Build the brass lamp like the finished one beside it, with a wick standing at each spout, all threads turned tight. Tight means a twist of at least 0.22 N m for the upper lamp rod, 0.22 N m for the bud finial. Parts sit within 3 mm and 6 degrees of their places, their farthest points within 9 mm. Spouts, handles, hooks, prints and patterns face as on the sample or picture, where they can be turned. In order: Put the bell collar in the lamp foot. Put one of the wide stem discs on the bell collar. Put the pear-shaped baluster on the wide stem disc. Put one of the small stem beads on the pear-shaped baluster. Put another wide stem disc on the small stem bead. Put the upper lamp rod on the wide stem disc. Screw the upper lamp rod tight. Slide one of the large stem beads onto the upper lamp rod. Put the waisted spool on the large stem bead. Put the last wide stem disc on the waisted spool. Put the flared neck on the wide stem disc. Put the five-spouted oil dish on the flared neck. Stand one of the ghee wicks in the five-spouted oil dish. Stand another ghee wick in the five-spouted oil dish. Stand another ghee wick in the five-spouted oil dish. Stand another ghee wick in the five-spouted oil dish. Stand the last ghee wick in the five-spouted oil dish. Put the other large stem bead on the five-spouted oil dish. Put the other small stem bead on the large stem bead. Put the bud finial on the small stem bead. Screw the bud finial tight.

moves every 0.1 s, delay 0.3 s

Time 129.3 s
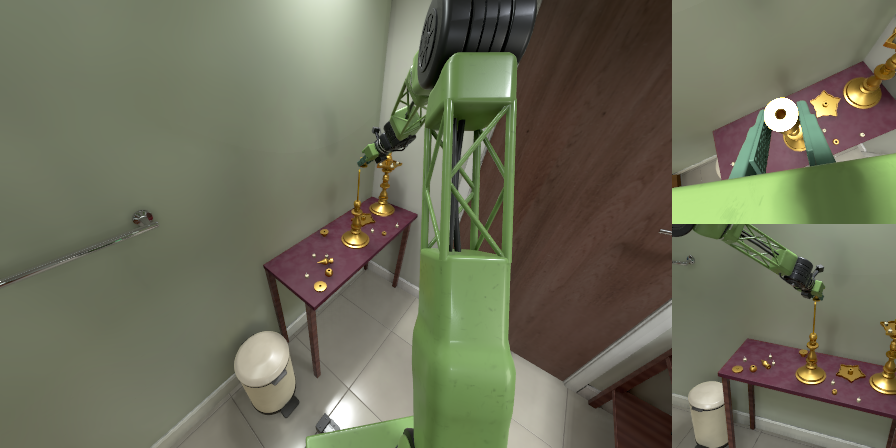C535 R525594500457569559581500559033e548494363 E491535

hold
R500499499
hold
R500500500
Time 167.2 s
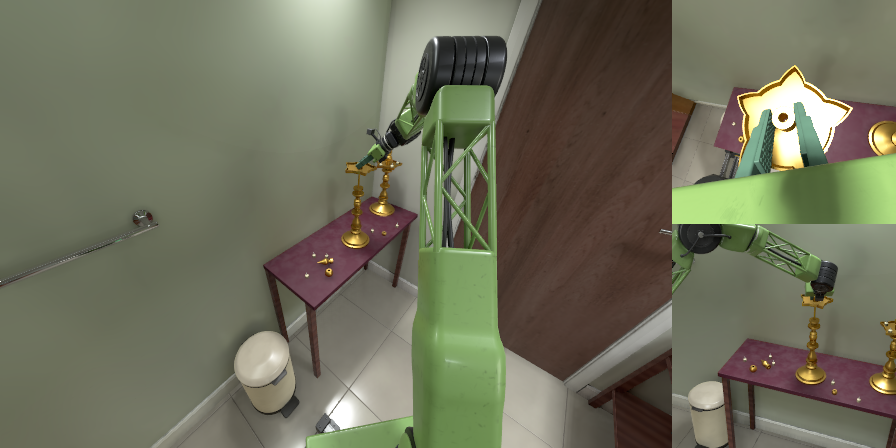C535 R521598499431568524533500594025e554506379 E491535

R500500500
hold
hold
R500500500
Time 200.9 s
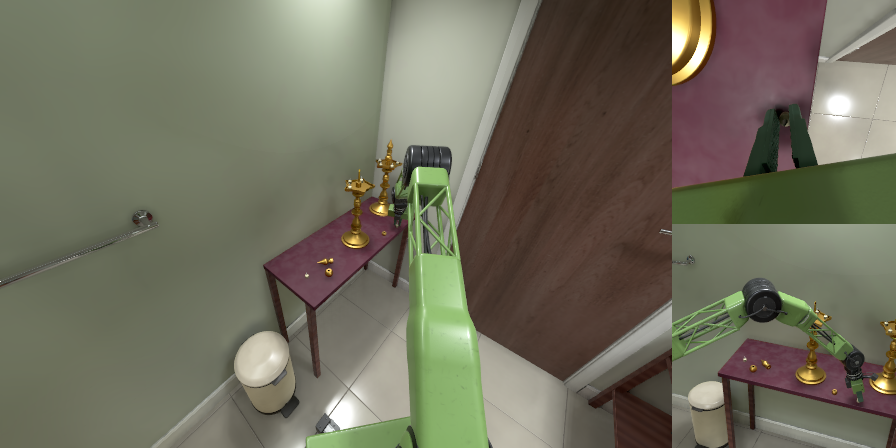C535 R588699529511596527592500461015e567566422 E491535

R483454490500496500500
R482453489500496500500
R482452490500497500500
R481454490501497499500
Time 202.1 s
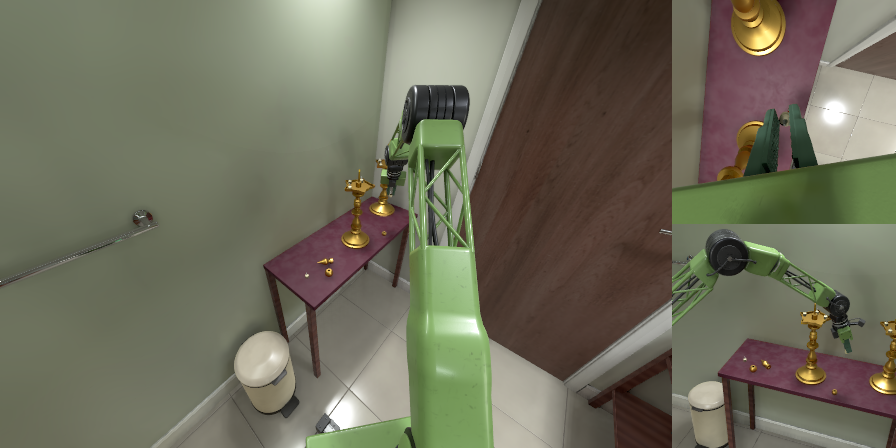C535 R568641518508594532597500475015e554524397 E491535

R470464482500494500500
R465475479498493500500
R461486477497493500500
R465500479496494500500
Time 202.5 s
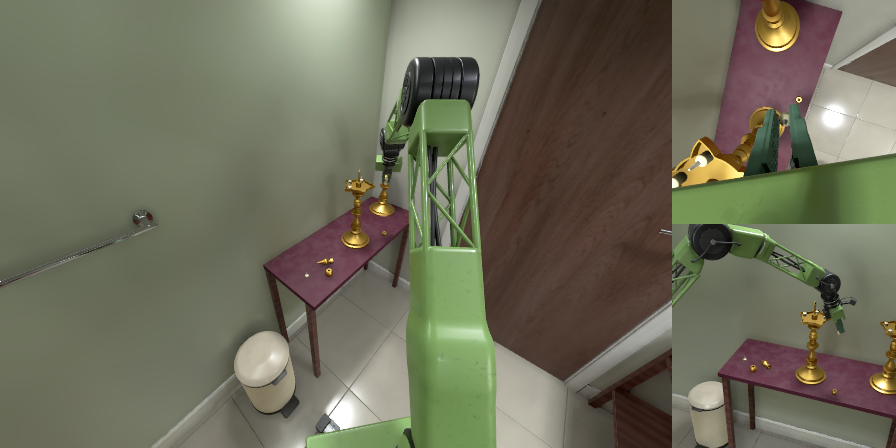C535 R557622512506593535598500483015e548512386 E491535

R473509483496495500500
R485515490497497501500
R493513496
R498508499
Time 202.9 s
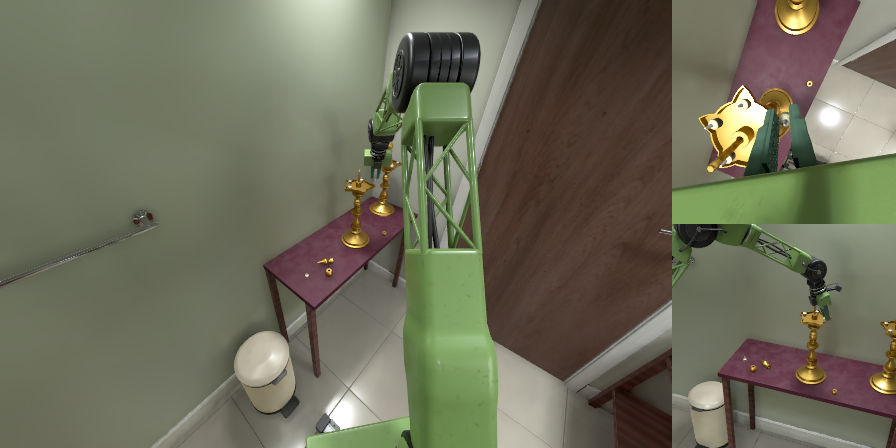C535 R542615502503595532600499492015e541505378 E491535

hold
hold
hold
hold
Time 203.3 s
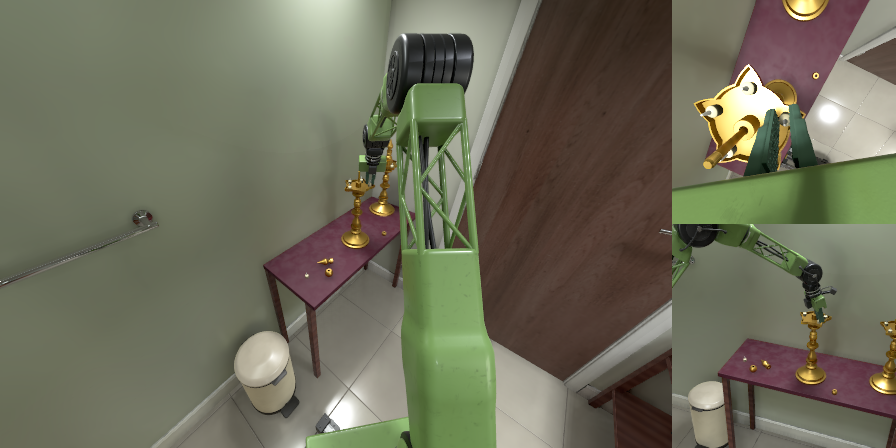C535 R537620500501595530600500495015e539506378 E491535

hold
R500500500500500500509
hold
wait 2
R500496500
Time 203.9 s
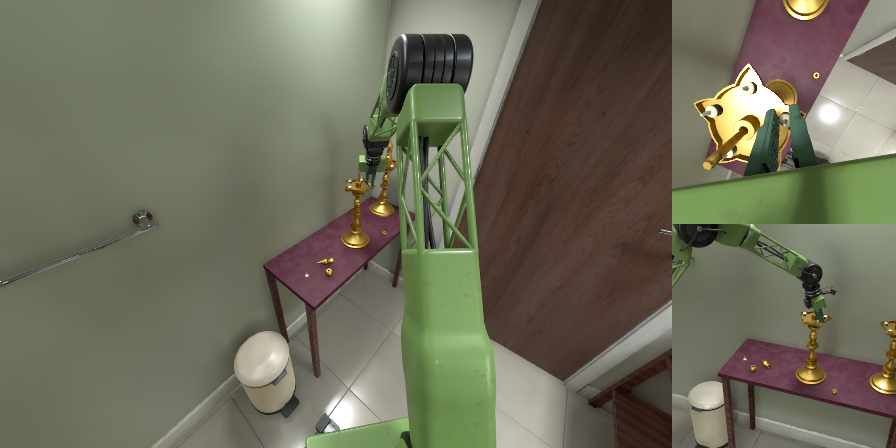C535 R537620500501595530600500495016e539506379 E491535

R500489500
R500485495
R498485489500499500500
R496490479
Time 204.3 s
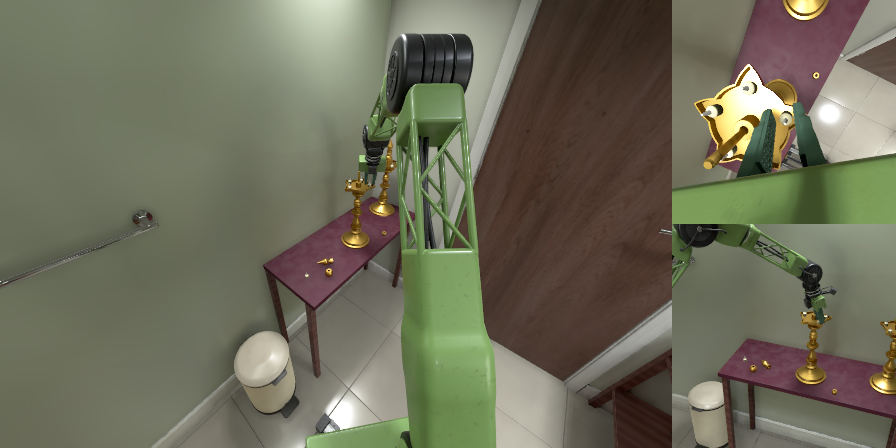C535 R537620500501595530600500495024e539505378 E491535

R493500467501498499500
R490507459501497499500
R488511455501497500500
R485515456501496500500
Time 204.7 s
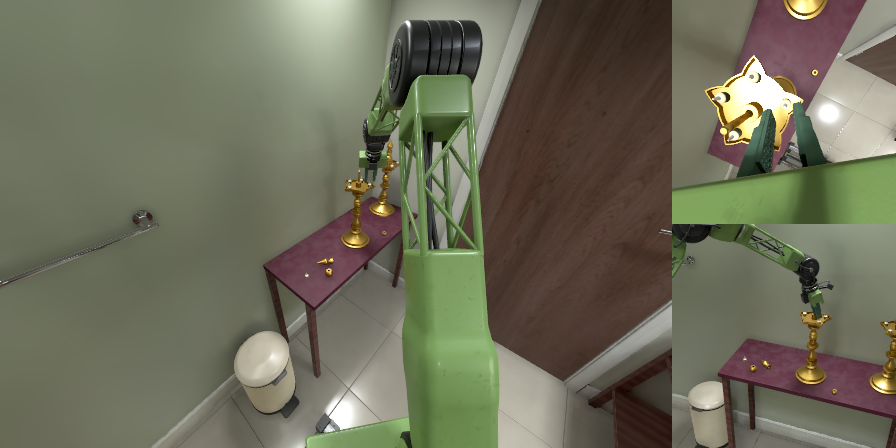C535 R537614495501595530600500496024e539501373 E491535

R482517457502496500500
R479521461502496500500
R477524464501495500500
R473527468501494500500
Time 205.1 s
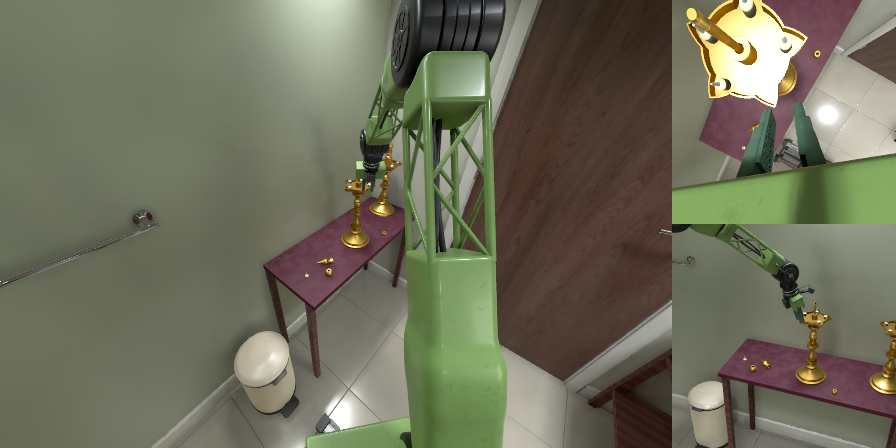C535 R531619476500595532600499501024e537492361 E491535

R471529472501494500500
R470531476501494500500
R469534480501493500500
R468535483501493501500
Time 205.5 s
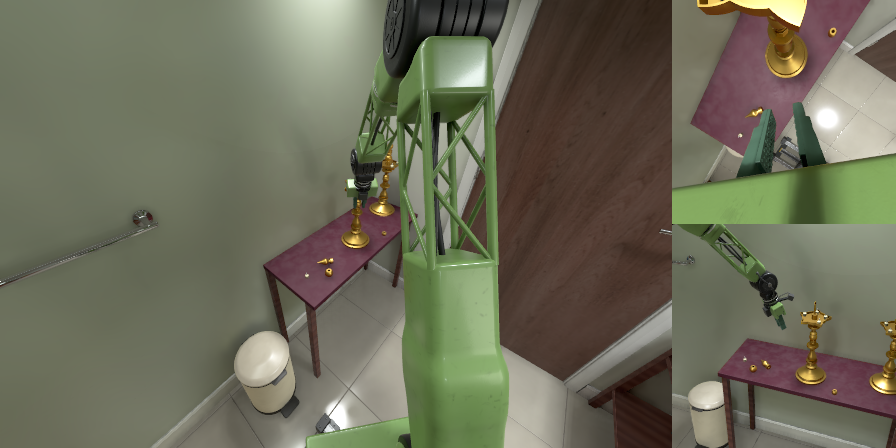C535 R521629460498594535600499509024e532489355 E491535

R467536485501493501500
R467535487501493501500
R465535487501493501500
R466535488502494501500
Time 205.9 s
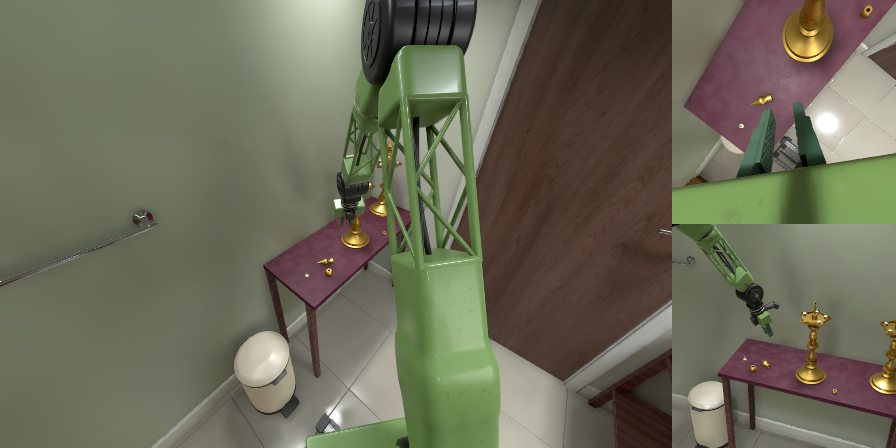C535 R507644450494593537598499518024e524492359 E491535

R467535487502494500500
R467534488501494500500
R467534488501494501500
R467534487502493501500
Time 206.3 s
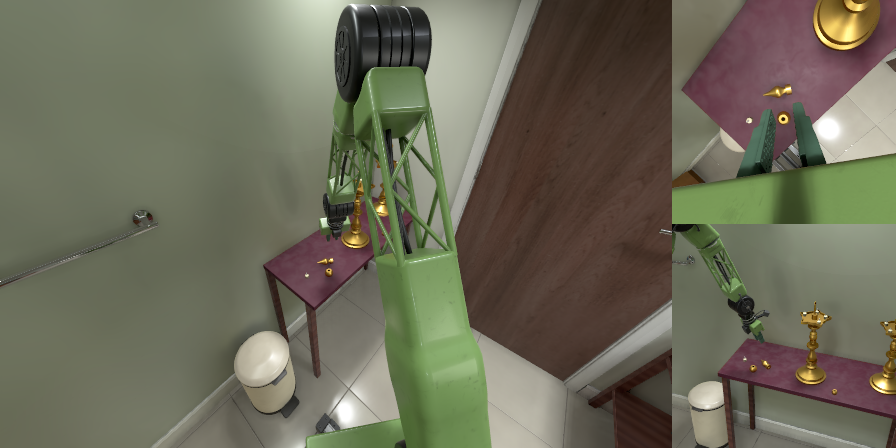C535 R493659445489592538596499528024e514500367 E491535

R467533487502493501500
R470531489502494502500
R475527491502495502500
R480521492501496501500
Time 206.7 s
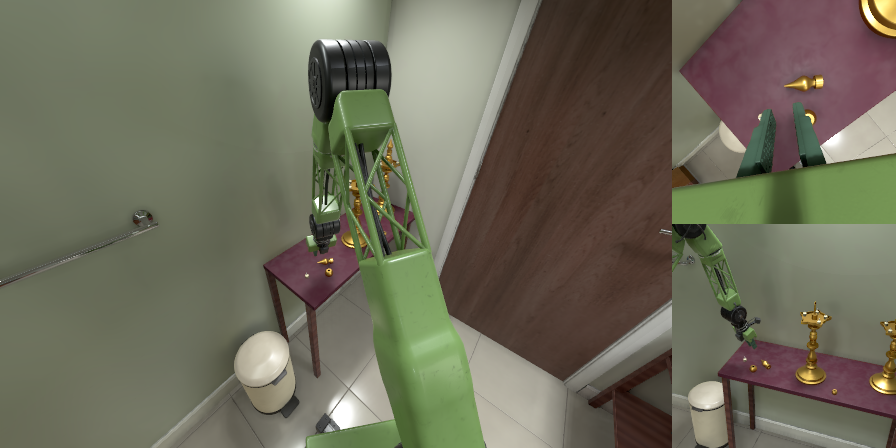C535 R478674439485591539593499538024e502509375 E491535

R486514494501497501500
R493508497
hold
R499500500
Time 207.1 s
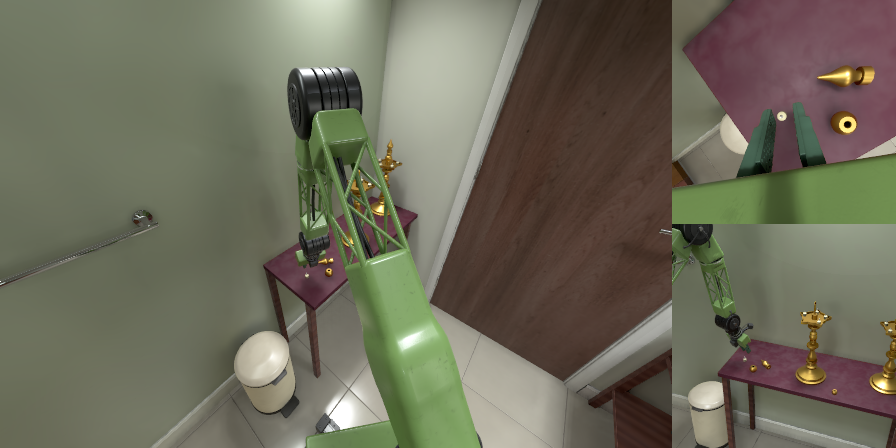C535 R467686435480590540589500545024e492518381 E491535

hold
hold
R500505500
R500512500
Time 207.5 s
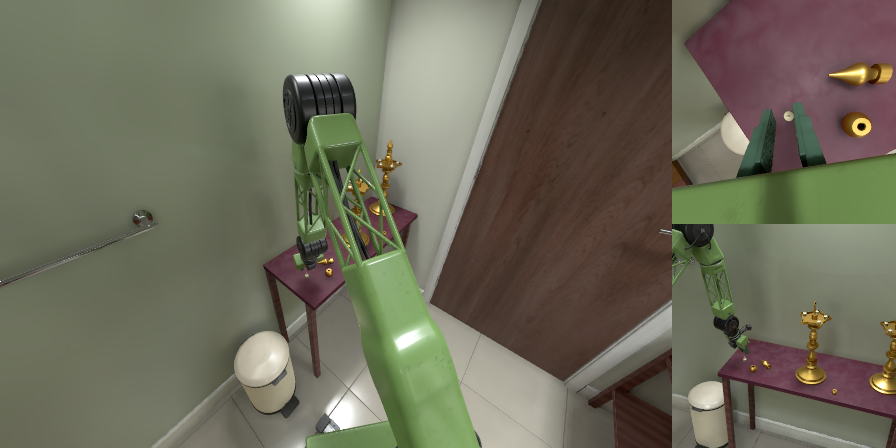C535 R465688434479589540589500546024e490520382 E491535

R500519500
R500522500
R500518500
R500512500
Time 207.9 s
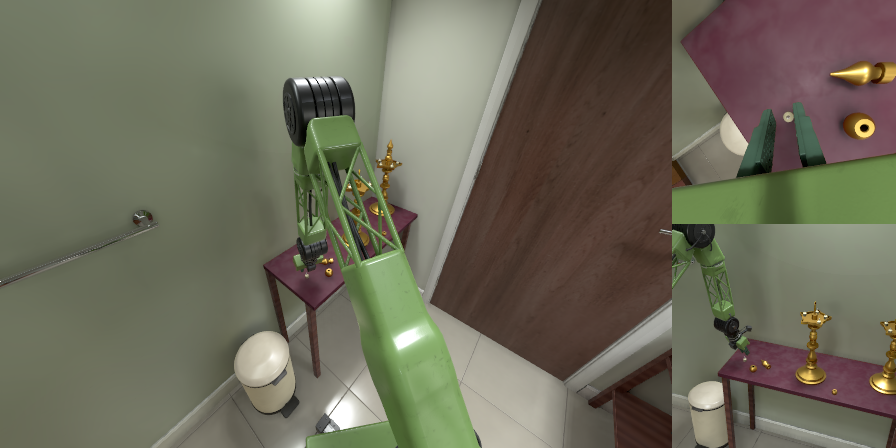C535 R465691434479589540589500546024e489522384 E491535

R500505500
hold
hold
R500500500500500500490
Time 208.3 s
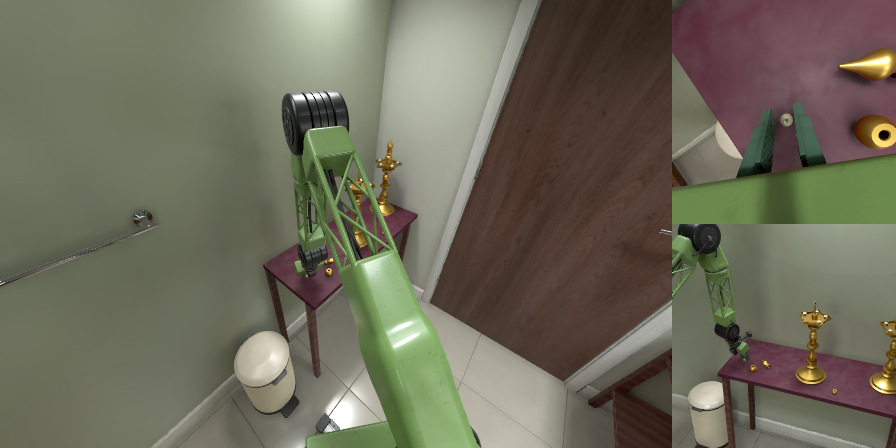C535 R465698434479589540589500546024e487528389 E491535

hold
hold
hold
hold
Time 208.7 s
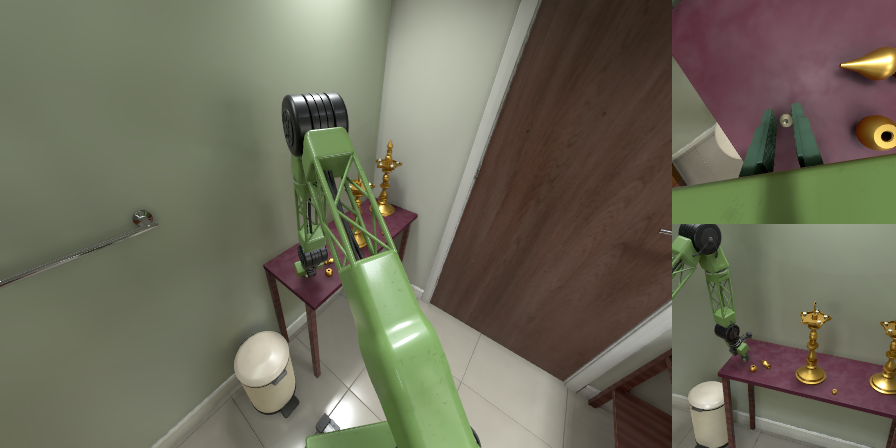C535 R465699434479589540589500546016e487529389 E491535

hold
R501492500
R503482502500501500500
R509470507499504501500
R516463514498507502500
R522458519498510502500
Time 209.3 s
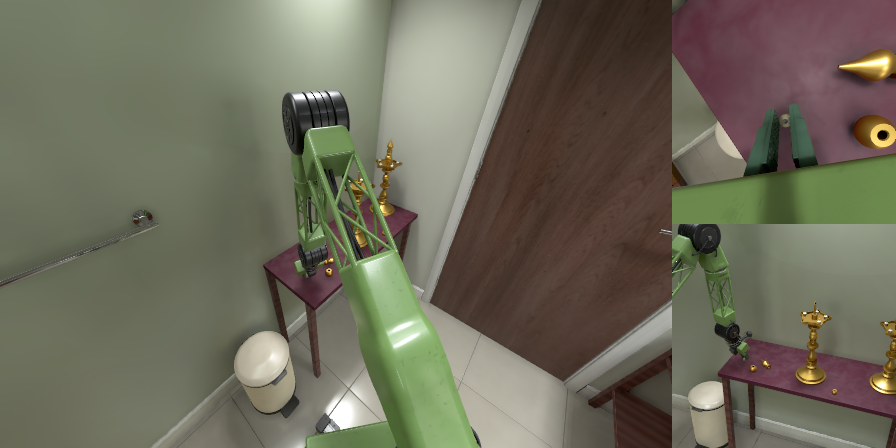C535 R465697434479589540589500546015e487528388 E491535

R525458522498511502500
R526459522498512502500
R527459523498512502500
R526458523498512502500
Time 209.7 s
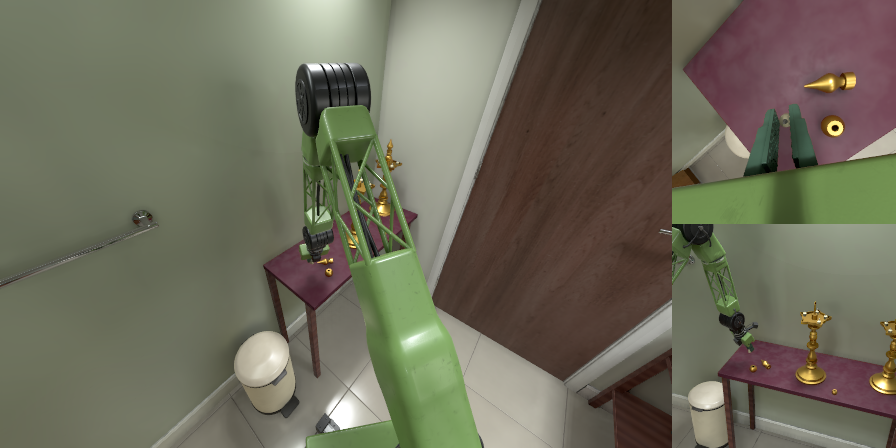C535 R473680441482590540594503535015e497516381 E491535

R526458524499512501500
R526459523500511501500
R526460522500511500500
R527460522500512500500
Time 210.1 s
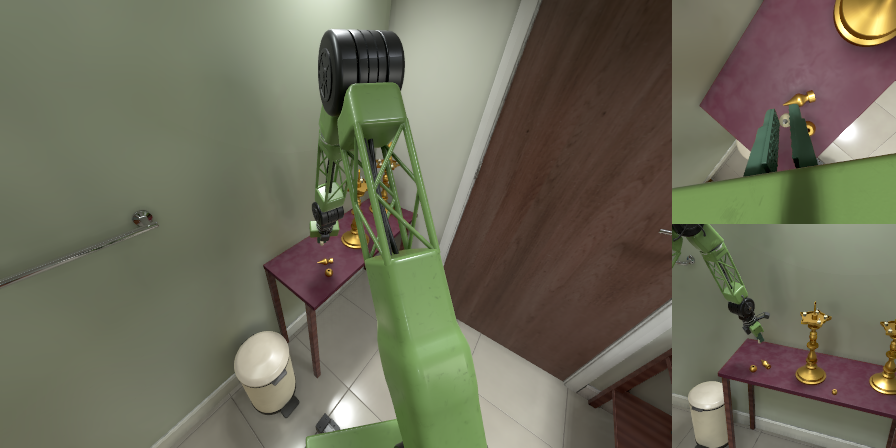C535 R484662451487590541598507517015e508505372 E491535

R527460523501512499500
R527460523501512499500
R526461522501512499500
R526462523501513499500
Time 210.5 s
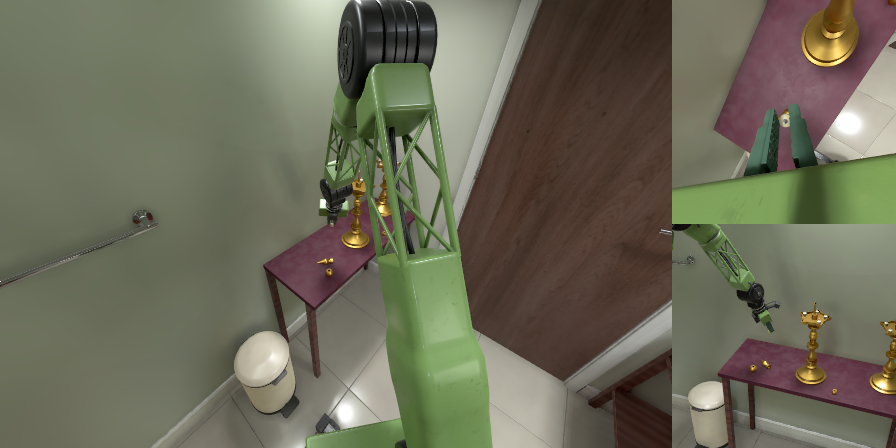C535 R496644461493590542600508499015e517497365 E491535

R528463523501514499500
R530465524501514498500
R531468525501515497500
R533475527501516497500
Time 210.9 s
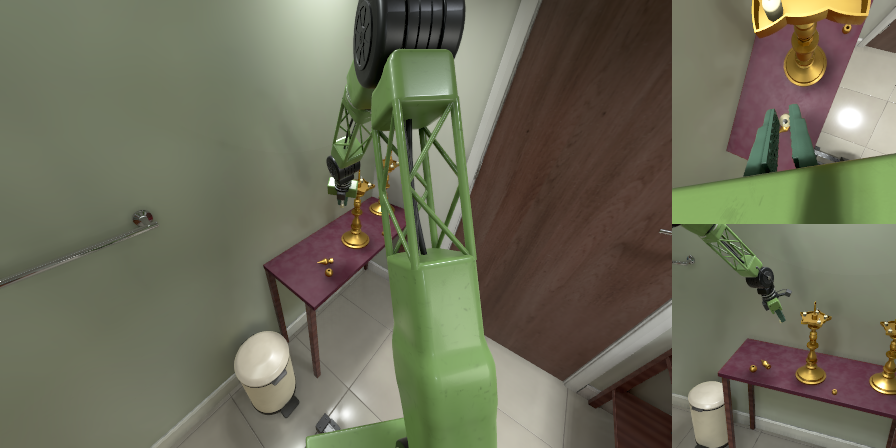C535 R508627471503590544598507480015e523493359 E491535

R533485527500516497500
R529499523499514497500
R523511517499511497500
R513515510499506498500
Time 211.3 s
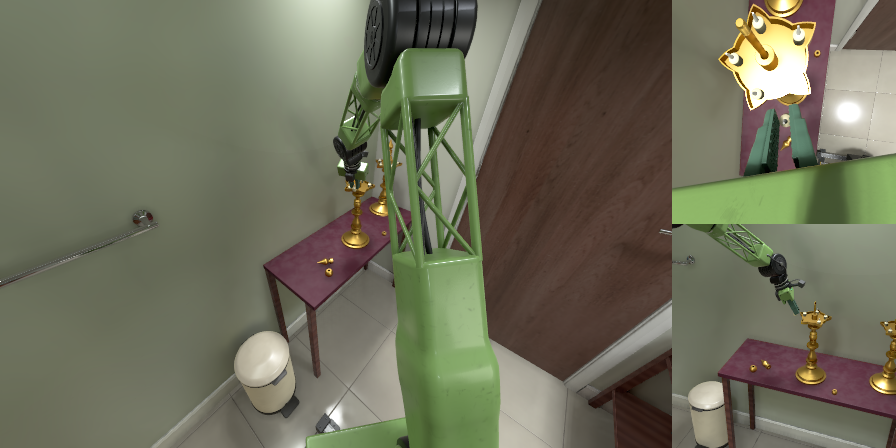C535 R522614482516589542591504458015e527492360 E491535

R505514504
R501508501
hold
hold
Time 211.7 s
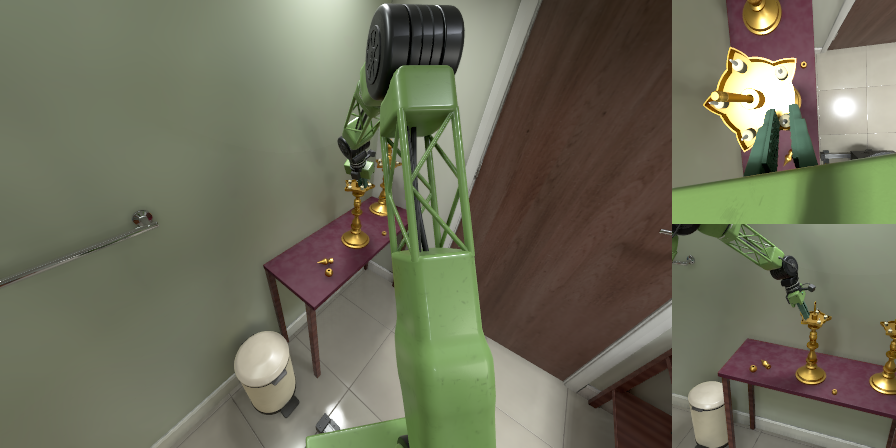C535 R530618488524590537584500446015e528498368 E491535

R500500500500500499505
hold
R499500500500500500500
hold
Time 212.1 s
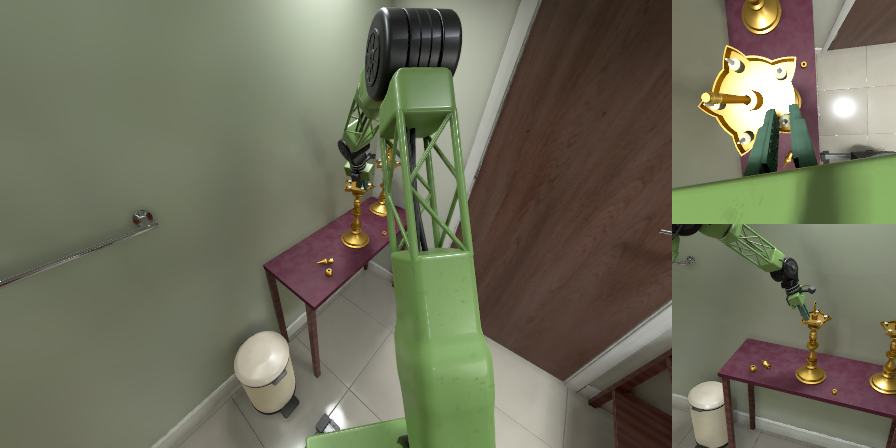C535 R530620488524589538584500446015e528499369 E491535

R500499500
R500492499
R499485498
R495484493500500501500
R490490488499499502500
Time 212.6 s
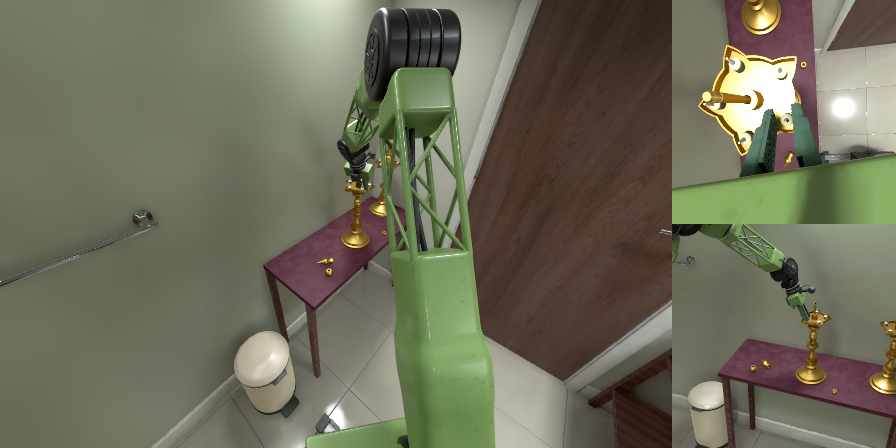C535 R530619488525589538584499446020e528499369 E491535

R484506479497498503500
R480523474495498505500
R478536471494499506500
R478541470493499505500
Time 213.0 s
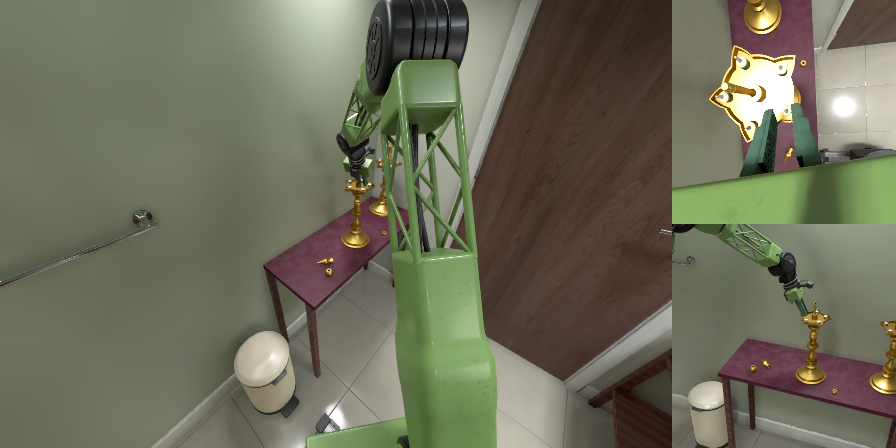C535 R528614485523590537585500447020e528496365 E491535

R478544470493499505500
R479545471493500505500
R480545472493500505500
R480545472493500505500
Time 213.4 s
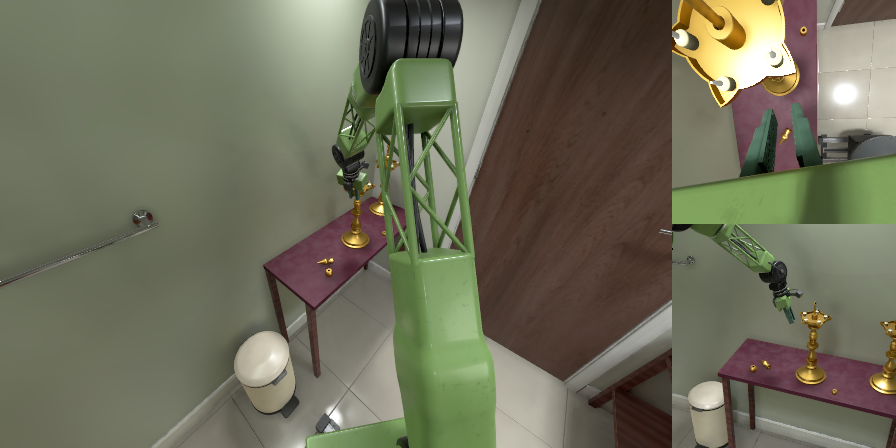C535 R519627473516594530586502448020e525496365 E491535

R480545472493500504500
R480545472493500504500
R480545472493501504500
R481544473493501503500
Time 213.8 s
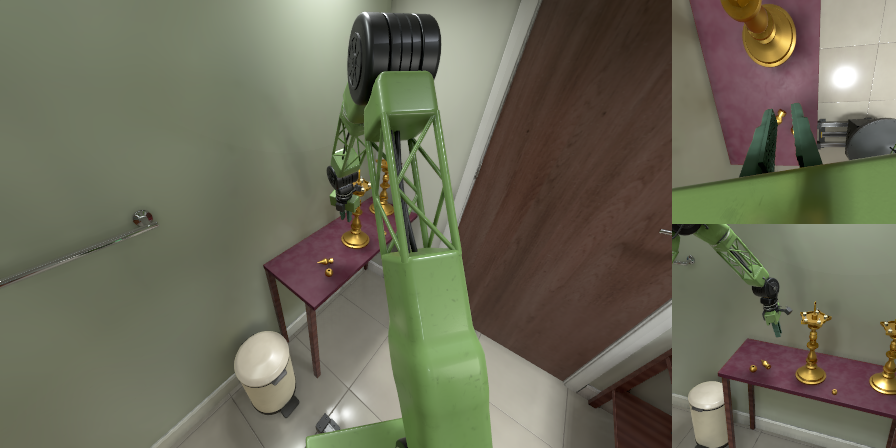C535 R510648460509597521585503448020e520501370 E491535

R480545472493500503500
R481544473494500503500
R483540475494501502500
R484535478495501501500
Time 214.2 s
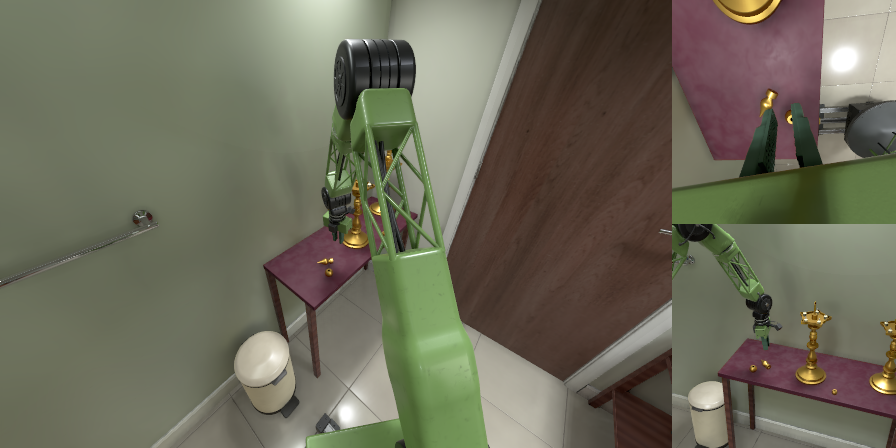C535 R501667448504599510585502447020e514509379 E491535

R488526484497501501500
R494516490498500501500
R497507495
R499503498499500500500
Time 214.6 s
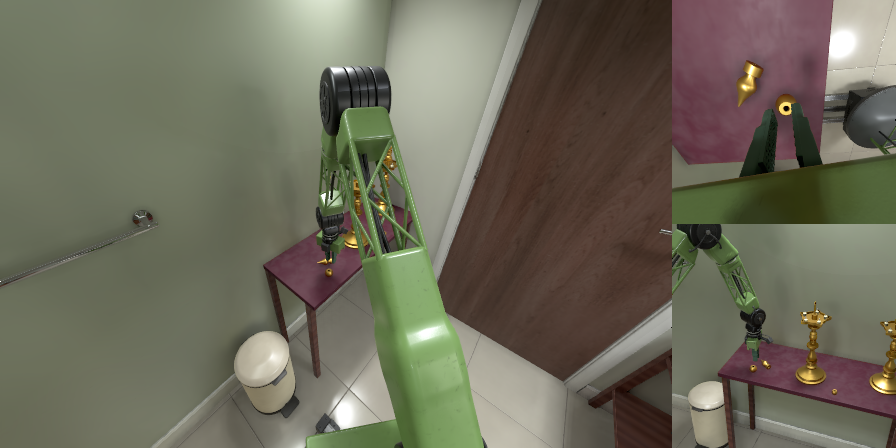C535 R493685437501600502584500446020e507518387 E491535

hold
hold
R500499500500500500528
hold
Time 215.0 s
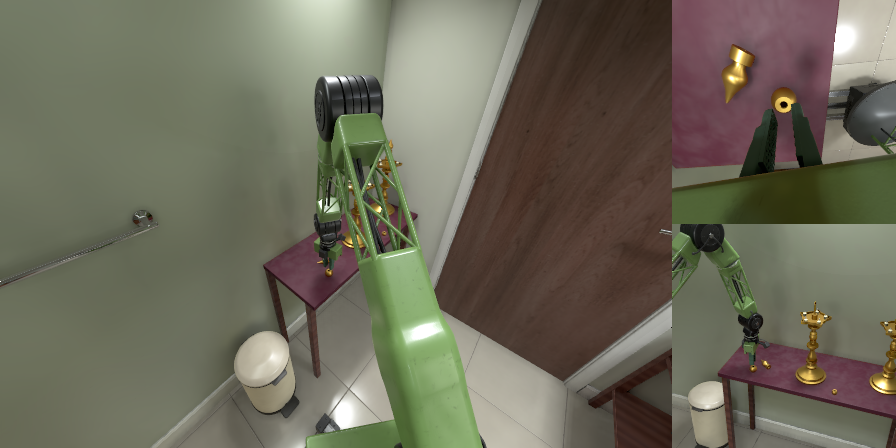C535 R491690434501600500584499446020e505521389 E491535

R500500500
hold
hold
hold
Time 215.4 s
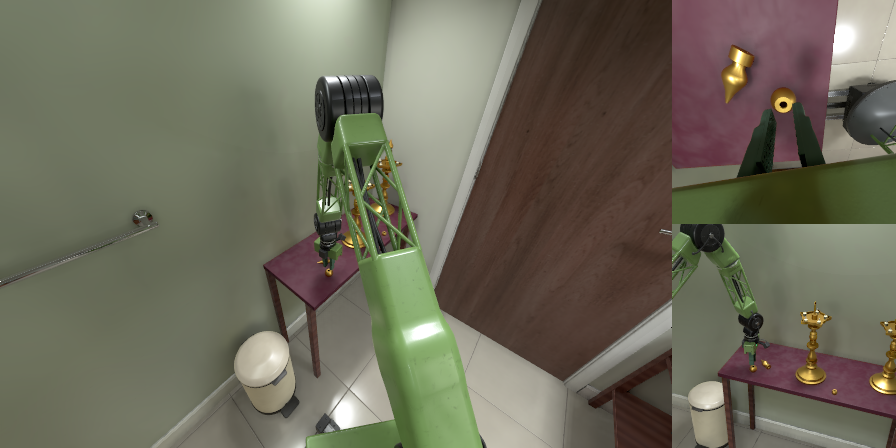C535 R491690434501600500584499446028e505521389 E491535

R500501500
R500506500
R500512500
R499518501
R499521500
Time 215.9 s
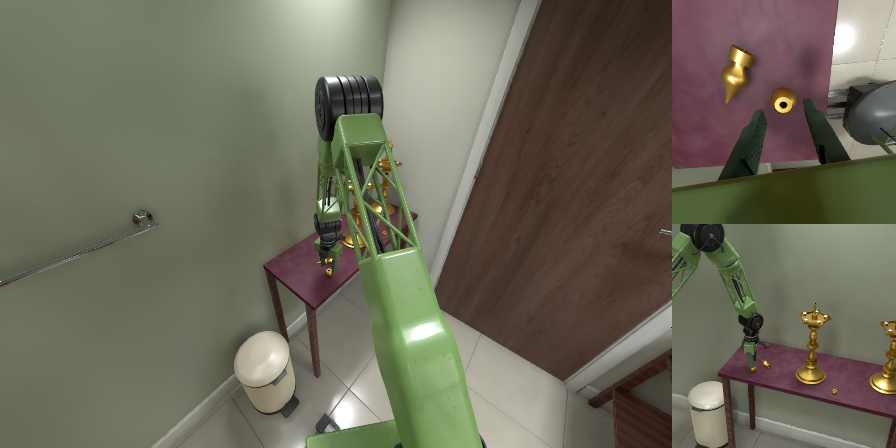C535 R491690434501600500584499446048e505521389 E491535

R500518500
R501513500
hold
R500502500
